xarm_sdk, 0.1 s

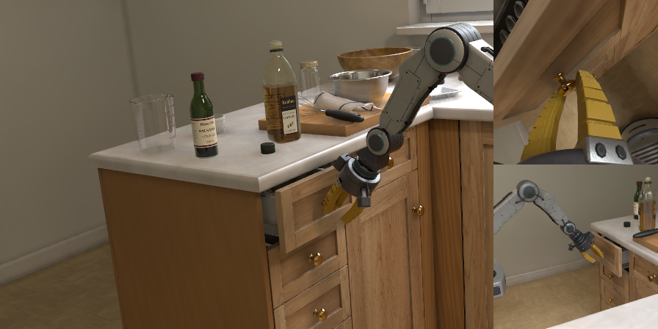R 659 -30 26, 62 -3 -78, -40 -87 -28, 38. Camera -342 1337 597, 66 -71 -25, -74 -66 -10
arm.set_servo_cartesian([658.9, -29.9, 25.6, -160.3, -33.6, -35.8])
arm.set_gripper_position(323)

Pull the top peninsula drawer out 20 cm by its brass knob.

arm.set_servo_cartesian([611.1, -29.7, 26.0, -161.5, -32.3, -35.1])
arm.set_gripper_position(243)
